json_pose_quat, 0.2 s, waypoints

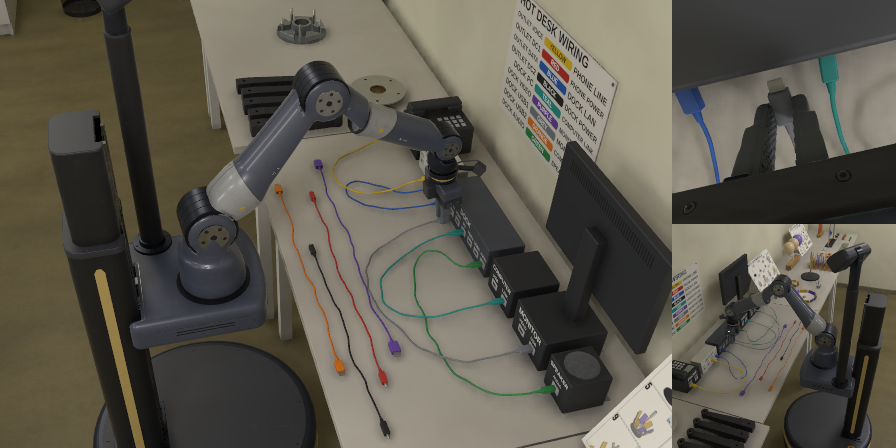R 621 44 55, 11 1 -99, 5 -100 -1, 16. Base. Camera -38 -1305 1280, 21 73 -65, 96 -26 2
{"arm": {"position": [0.621, 0.044, 0.055], "rotation": [0.005, -0.998, -0.025, -0.057], "gripper": 0.016}, "base": [0.000, 0.000, 0.000]}

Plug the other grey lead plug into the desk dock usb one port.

{"arm": {"position": [0.626, 0.042, 0.044], "rotation": [0.002, -0.998, -0.004, -0.061], "gripper": 0.000}}
